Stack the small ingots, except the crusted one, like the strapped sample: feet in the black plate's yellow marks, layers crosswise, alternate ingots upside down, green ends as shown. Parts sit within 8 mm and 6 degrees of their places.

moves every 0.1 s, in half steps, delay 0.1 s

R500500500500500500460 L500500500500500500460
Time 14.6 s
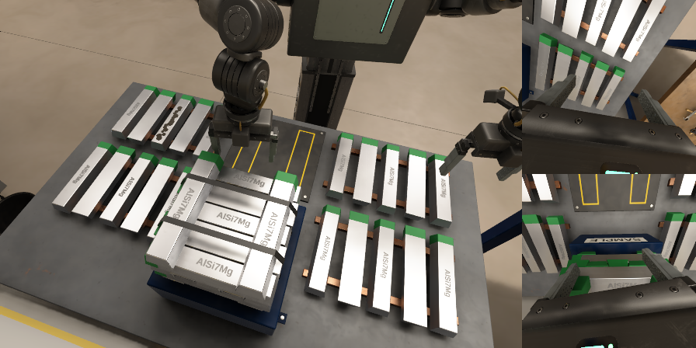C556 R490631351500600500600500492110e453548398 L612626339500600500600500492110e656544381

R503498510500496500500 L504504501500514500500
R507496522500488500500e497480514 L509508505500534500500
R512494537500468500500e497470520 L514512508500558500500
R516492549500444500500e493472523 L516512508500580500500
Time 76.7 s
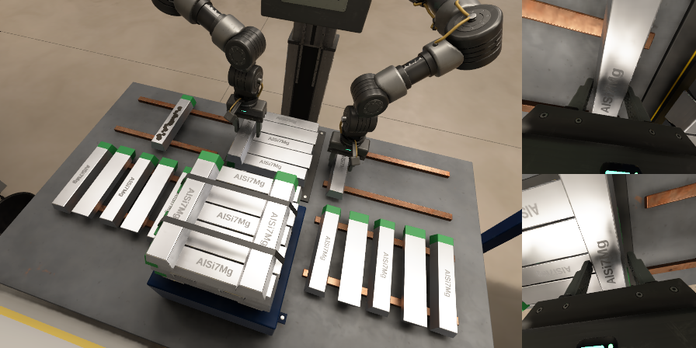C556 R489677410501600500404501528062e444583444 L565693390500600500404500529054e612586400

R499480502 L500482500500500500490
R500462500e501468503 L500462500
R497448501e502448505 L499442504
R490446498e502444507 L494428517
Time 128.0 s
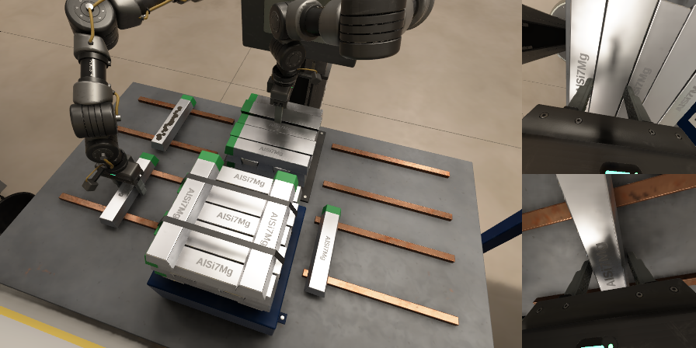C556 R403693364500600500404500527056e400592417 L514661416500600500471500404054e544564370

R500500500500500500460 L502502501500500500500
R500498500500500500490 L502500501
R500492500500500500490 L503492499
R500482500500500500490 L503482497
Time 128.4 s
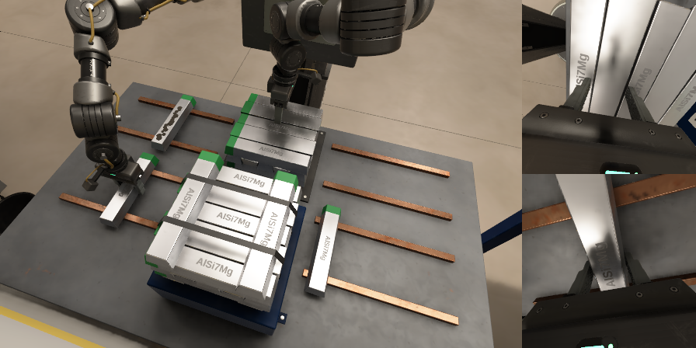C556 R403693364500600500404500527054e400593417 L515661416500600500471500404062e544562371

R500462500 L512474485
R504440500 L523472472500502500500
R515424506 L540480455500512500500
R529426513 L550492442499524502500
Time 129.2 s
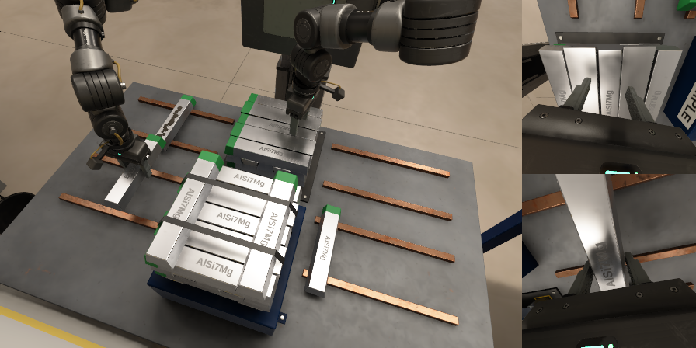C556 R414675370500600500404500528054e396581422 L528656397500600500448500414062e566559362

R594450551e500474504 L554500437500538500500
R596452551e510470495 L553498434500538500500
R597454549e519458488 L553500434499538502500
R596454551e528450483 L551500434498540499500
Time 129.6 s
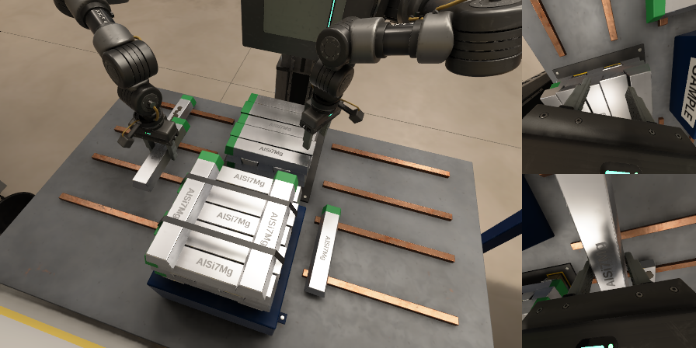C556 R432666380500600500404500528054e396575423 L538656384500600501427500432062e585560358

R597456554e534456477 L548502430498540499500
R598460552e541464471 L543504431498538499500
R600466553501500498500e549470465 L536508426499538502500
R601470551e555472461 L529510423500538500500
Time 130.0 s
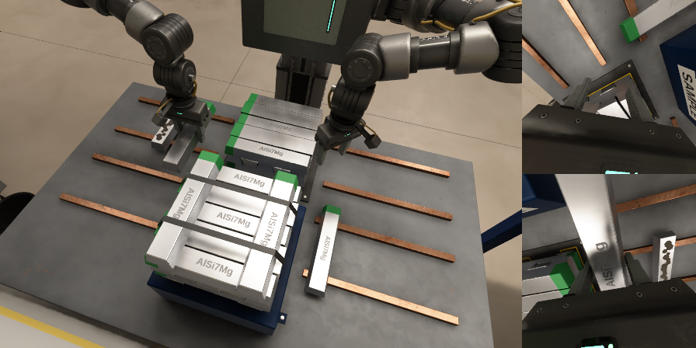C556 R452659390500600500404500528054e402567419 L548657369500600500411500455062e601562357

R601476551e568476455 L521512420498538499500
R601480551502500501500e577478450 L514516422498540499500
R600484553e588482448 L504518420497540501500
R601488551e594484450 L497522422497538501500
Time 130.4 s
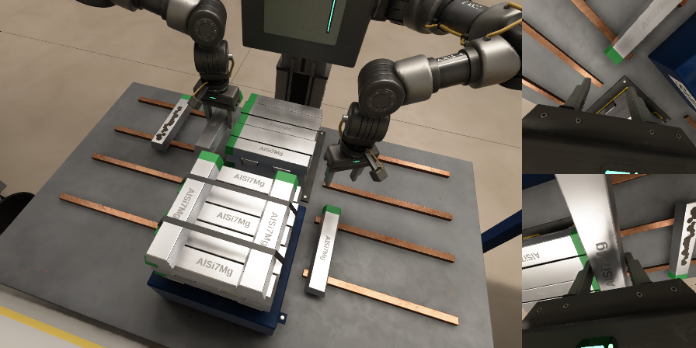C556 R472655400500600500404500529054e415562409 L552660353500600501402500481062e607564357

R590494545e591490457 L490524424498538499500
R572500536e578494468 L483526425500538500500
R547504524501500498500e553500479 L475526424499540502500
R526506516e530504488 L473528425497538501500
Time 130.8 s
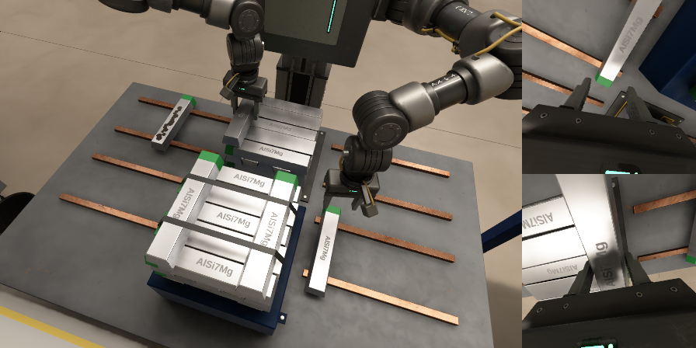C556 R489655408499600500404499529054e433560400 L550665336500600501400500509062e602568356

R511502506e512504496 L472526432498532499500
Re504500500 L473524441498524499500
L480518456497514501500
L489510472
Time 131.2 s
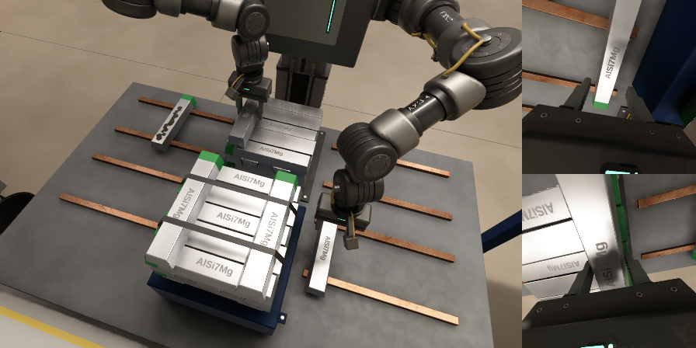C556 R491656409500600500404500529054e437562398 L544670322500600501404500529062e591572354

L495504490
hold
hold
hold
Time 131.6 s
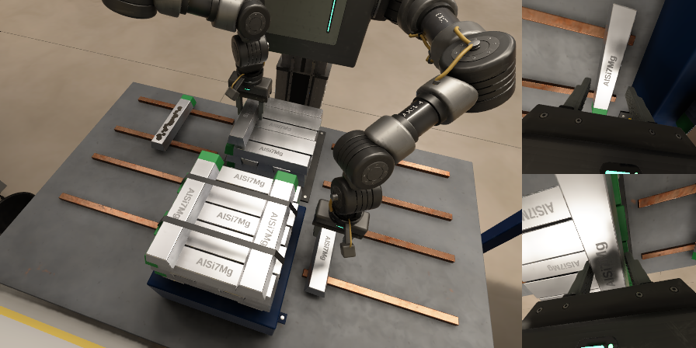C556 R491656409500600500404500529054e437562398 L544671320500600500405500530062e588574354

hold
R499496502 L500508500
R501500503 L500520500
R502506501 L502542501501500498500
R500510500 L502558501
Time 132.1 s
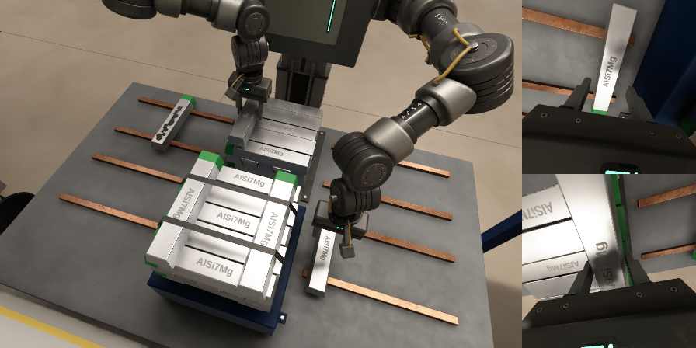C556 R491657410500600500404500529054e437562398 L543673320499600500405500530062e588575354

R500510500e499508497 L502570501
R500508500e501508498 L501570503e493562497
R502504501e503504499 L501556503
R501500503e504502500 L502540501
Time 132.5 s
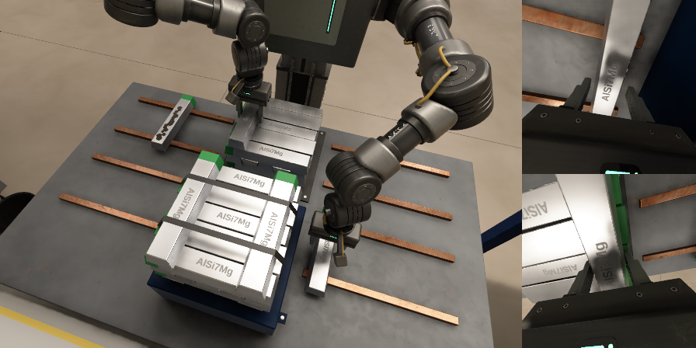C556 R491660409500600500404500529054e438565397 L544687320501600500405500530062e585586353

R501498503e500498500 L499522502
Re497498501 L499510502
R499496502e499498502
Re499498502
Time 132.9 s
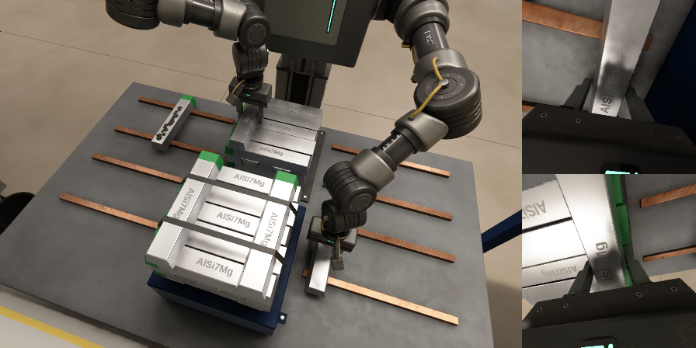C556 R491661409500600500404500529054e438566397 L544693320500600500405500530062e585590353

Re497496501
R499502502501500498516 L502500501500500500460
L502500501500500500460
R499504502500500500500 L500500500500498500460
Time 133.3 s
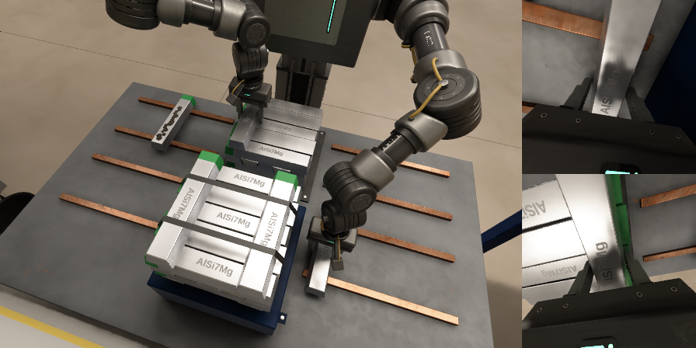C556 R491661409500600500404500529055e438566397 L544693320500600500405500530062e585591353

L498498499500498500460
R500502500 L498498499500500500490
R500494500 L500492500500500500490
R498482499e499478508 L500482500500500500490
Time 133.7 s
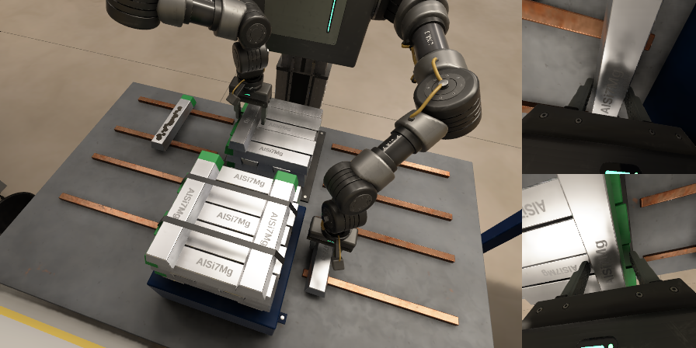C556 R491661410500600500404500529070e438566397 L544693320500600500404500530054e585591353

R497460501 L500462500
R497446503 L499440504
R487448500 L501422515
R469460492 L504422529
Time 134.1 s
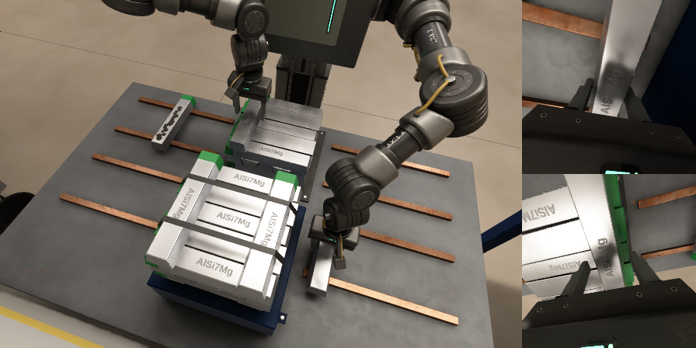C556 R491654409500600500404500529070e437559399 L544688320500600500404500529054e586587353

R444476483 L511430551
R424488475 L516440572
R408494472 L519442586
R400496471e410506558 L522440594e550456510
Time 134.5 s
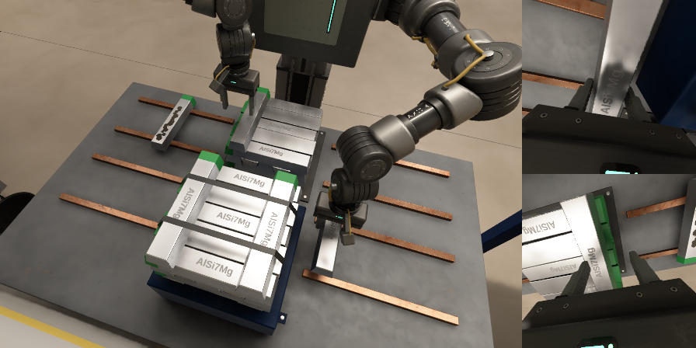C556 R481648406501600500404500529070e424556407 L546674329500600500404500529054e595577354

R398496470e420492564 L523438598e544454513
R397494467e432484566 L521440598e537456514
R397494467e438492562 L518442601e526458516
R401496469e445504554 L509444602e511460515
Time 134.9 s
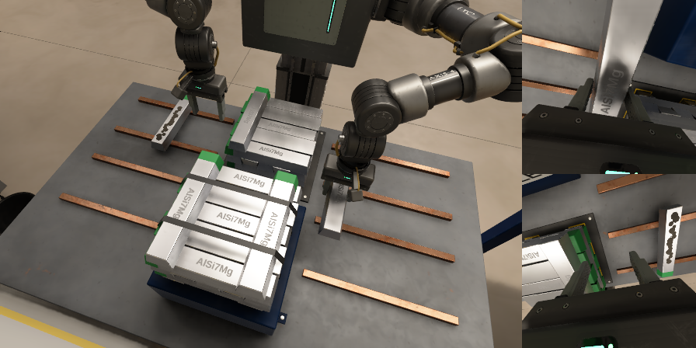C556 R460648399501600501404501529070e407555420 L551663349500600499404500529054e605568356

R414496472 L495448603e491458512
R427496477 L482454604503500499500e469462508
R450498485 L467462603e447464505
R471498493 L456470599e423468507
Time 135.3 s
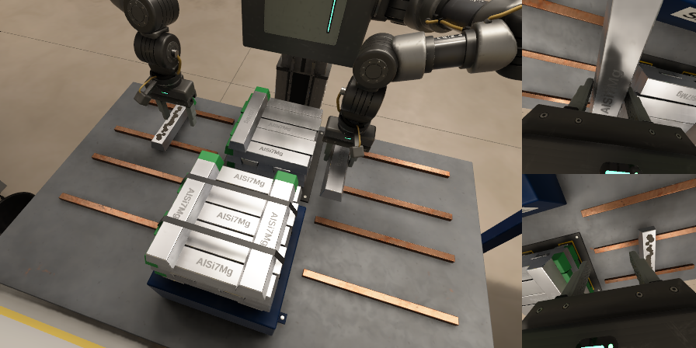C556 R442647393501600501404501529070e397556429 L550653369500600500404500529054e605560358

R488498498 L443480594e403472508
R496500499 L435488587500500500500e391478510
L438494575e397486512
R499500502 L446498557e416494513
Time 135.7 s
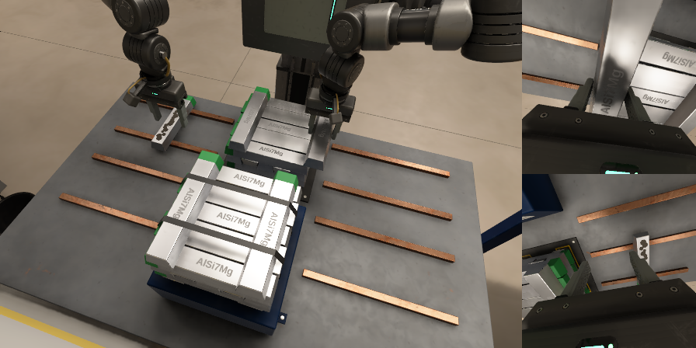C556 R438647391501600500404500529070e396556431 L540650388500600500404501528054e586555360

L462502537e443502510
L481506523e466506506
L494502511e489500502
Le497498501
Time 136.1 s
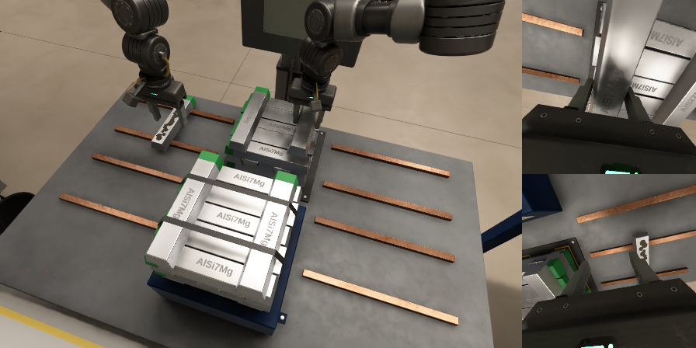C556 R437647392501600500404500529070e396556431 L531651397501600500404501528054e573555361

hold
hold
hold
L502502501
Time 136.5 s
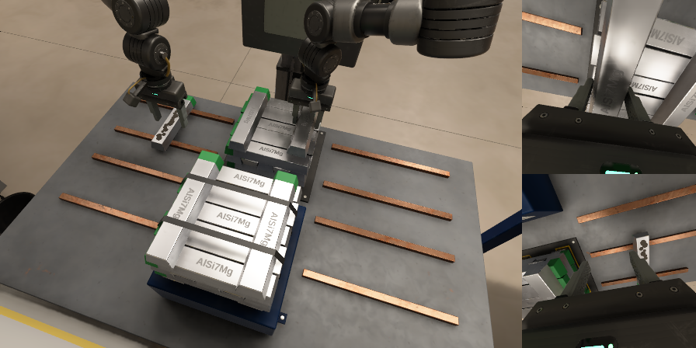C556 R438647391500600500404500529070e396556431 L531652397500600500404500529054e572556361

L502510501e497510497
L502524501e491522495
L502532501e489530494
L501530503e492528493
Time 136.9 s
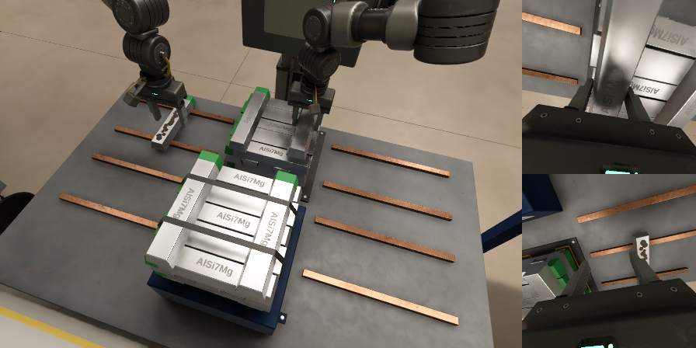C556 R438647391500600500404500529070e396556431 L531655397500600500404500529054e571559360

L499520502502500501500e494520498
L499510502e498510499
L502502501e499502502
Le497498501
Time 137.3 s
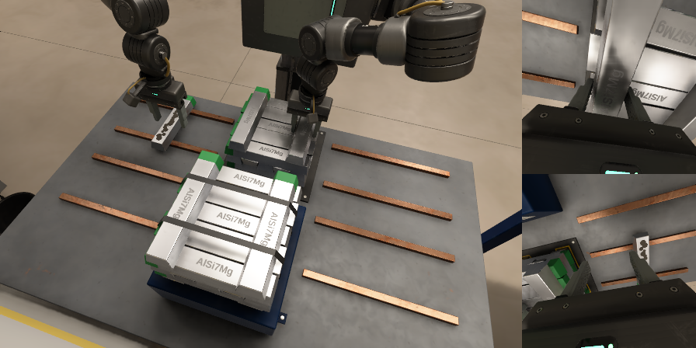C556 R438647391500600500404500529070e396556431 L531661397500600501404500529054e570564359

L502502501500500500516
hold
hold
hold
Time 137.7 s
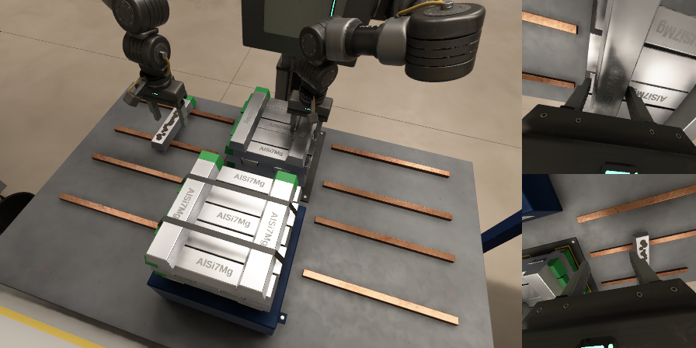C556 R438647392500600500404500529070e396556431 L531661397500600500404500529067e570564359

L500500500
L500492500
L500482500
L502462501
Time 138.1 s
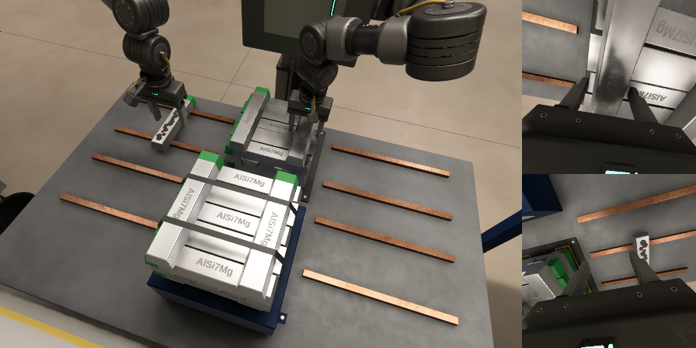C556 R438647392500600500404500529070e396556431 L531660397500600501404500529070e570564359

L503446499
L511448487
L521460474
L537476454e569480498
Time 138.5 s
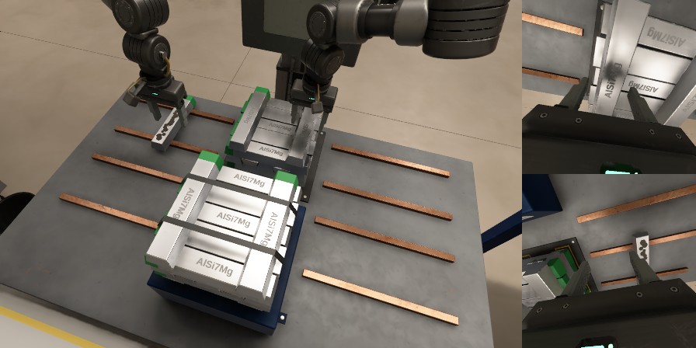C556 R437647392501600500404500529070e396556431 L533650396500600500404500529070e575556361

L549488437e585492496
L561496425
L565496418
L570496415
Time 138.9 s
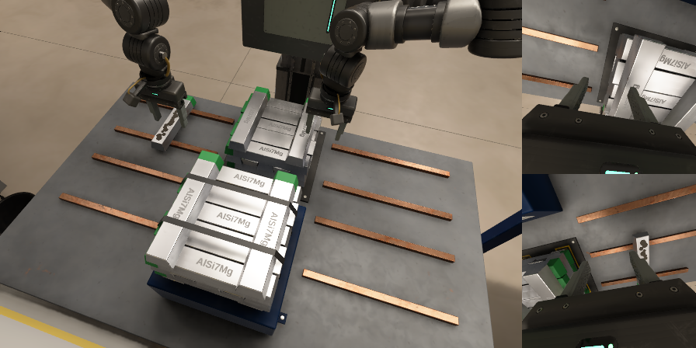C556 R438647392501600500404500529070e396557431 L543648382500600501404500529070e592554360

L569494415
L569496415
L563496419e568492519
L557496429e547478522
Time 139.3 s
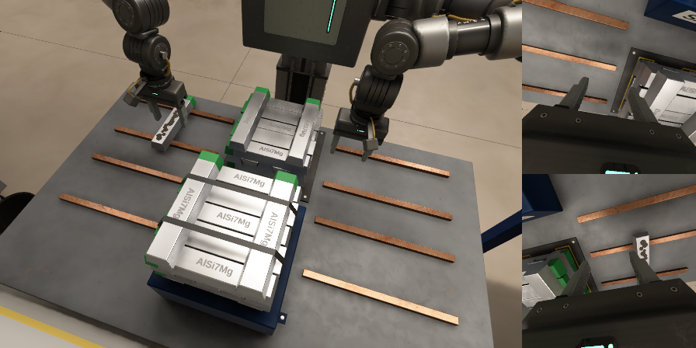C556 R438647392500600500404500529070e396556431 L558647365500600501404500529070e613557361

L545494444
L529496462
L518498475
L509500488
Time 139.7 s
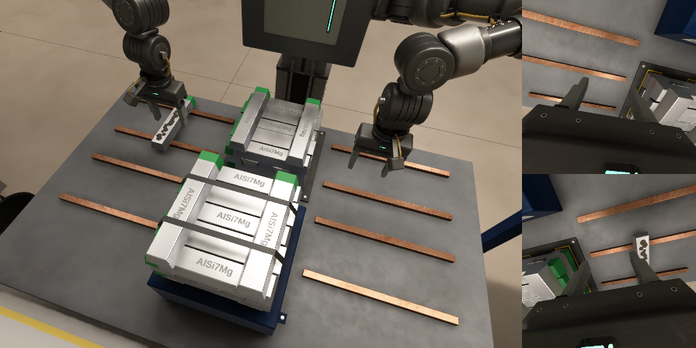C556 R438647392500600500404500529070e396556431 L566646354500600501404500529070e621555364

hold
hold
hold
hold
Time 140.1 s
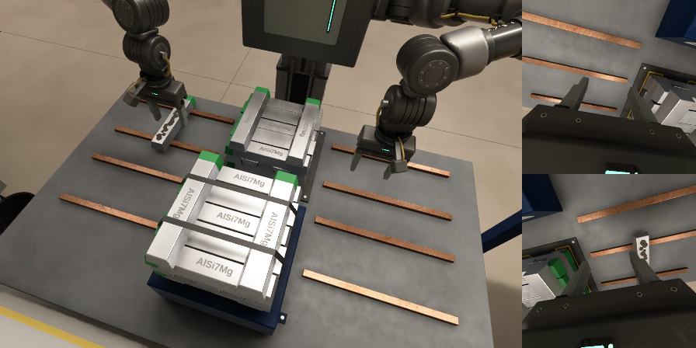C556 R438647392500600500404500529070e396556431 L566647353500600501404500529070e622555364

hold
hold
hold
hold
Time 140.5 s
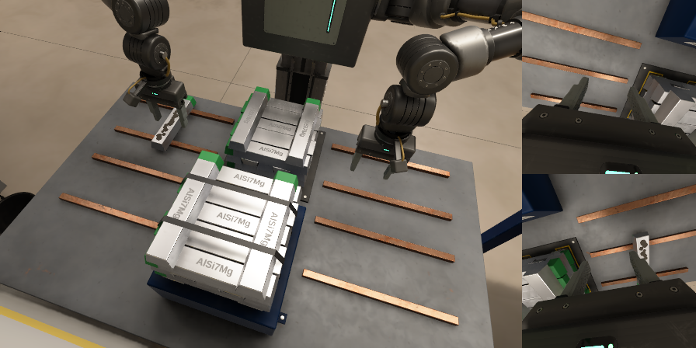C556 R438647392500600500404500529070e396556431 L566647353500600501404500529070e622555364

hold
hold
hold
hold
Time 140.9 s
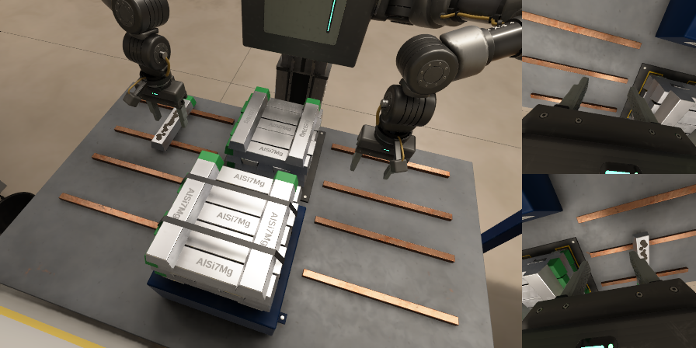C556 R438647392500600500404500529070e396556431 L566647353500600501404500529070e622555364

done
